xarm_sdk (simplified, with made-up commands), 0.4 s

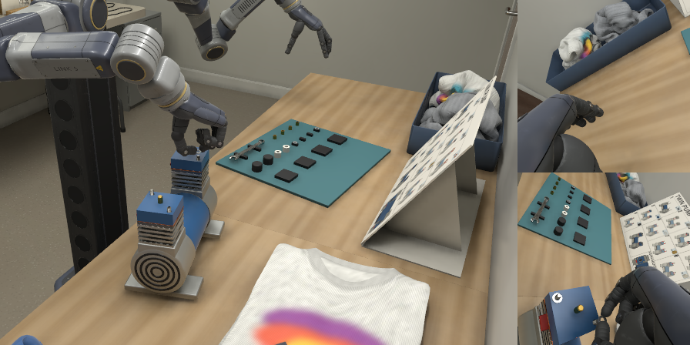R 436 -329 985, 0 0 -100, 50 87 0, 0, tips 17 35 106, 19 56 108, 6 44 68, -10 41 61, -22 40 55. L 374 447 975, 0 0 -100, -97 -26 0, 96, tips 15 12 123, 21 -106 124, 4 -106 125, -13 -107 122, -28 -104 102. Base. Camera 857 -1070 1425, -33 81 -49, 91 40 5
right.set_servo_cartesian([435.6, -329.3, 984.7, 180.0, 0.0, 149.9])
right.set_gripper_position(2)
right.move_thumb(17.4, 34.7, 105.8)
right.move_index(18.6, 56.0, 107.5)
right.move_middle(6.4, 43.8, 68.3)
right.move_ring(-10.3, 41.1, 60.7)
right.move_little(-21.5, 39.7, 55.4)
left.set_servo_cartesian([374.0, 447.0, 974.6, -179.9, 0.0, -75.0])
left.set_gripper_position(850)
left.move_thumb(15.1, 12.0, 123.1)
left.move_index(21.1, -105.7, 124.2)
left.move_middle(4.0, -106.2, 125.3)
left.move_ring(-12.5, -106.9, 121.5)
left.move_little(-28.1, -104.4, 102.2)
base.move(0.0, 0.0, 0.0)

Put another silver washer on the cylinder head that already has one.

right.set_servo_cartesian([435.4, -328.1, 977.0, 179.9, 0.0, 149.9])
right.set_gripper_position(0)
right.move_thumb(17.2, 35.9, 104.8)
right.move_index(18.8, 53.9, 106.4)
right.move_middle(6.3, 43.8, 68.2)
right.move_ring(-10.5, 41.4, 60.5)
right.move_little(-21.0, 39.6, 56.1)
left.set_servo_cartesian([373.8, 446.8, 974.8, -179.9, -0.1, -75.0])
base.move(0.0, 0.2, 0.0)
